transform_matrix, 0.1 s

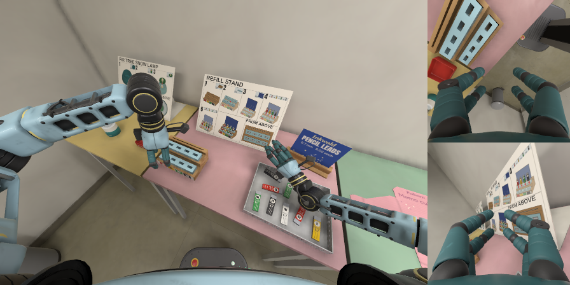R 499 -235 136, 88 44 19, 46 -67 -58, 16, tips 19 -16 131, 19 16 131, -19 16 131, -19 -16 131. L 396 173 204, -2 12 -99, -96 -28 -1, 45, tips 19 30 131, 19 -31 131, -19 -31 131, -19 31 131. Base. Head 1 49. Camera 131 0 585, 65 1 -76, 1 -100 0
right matrix: 0.124 0.460 0.879 0.499 -0.600 -0.671 0.436 -0.235 0.790 -0.582 0.193 0.136; gripper: 0.016; thumb: 0.019 -0.016 0.131; index: 0.019 0.016 0.131; middle: -0.019 0.016 0.131; ring: -0.019 -0.016 0.131
left matrix: 0.278 -0.960 -0.025 0.396 -0.953 -0.279 0.116 0.173 -0.119 -0.009 -0.993 0.204; gripper: 0.045; thumb: 0.019 0.030 0.131; index: 0.019 -0.031 0.131; middle: -0.019 -0.031 0.131; ring: -0.019 0.031 0.131
base: 0.000 0.000 0.000
head: 0.009 0.861

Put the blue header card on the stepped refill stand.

right matrix: 0.078 0.530 0.844 0.486 -0.419 -0.751 0.511 -0.291 0.905 -0.394 0.163 0.136; thumb: 0.019 -0.015 0.131
left matrix: 0.278 -0.960 -0.024 0.396 -0.953 -0.279 0.116 0.173 -0.118 -0.009 -0.993 0.204; index: 0.019 -0.030 0.131; middle: -0.019 -0.030 0.131
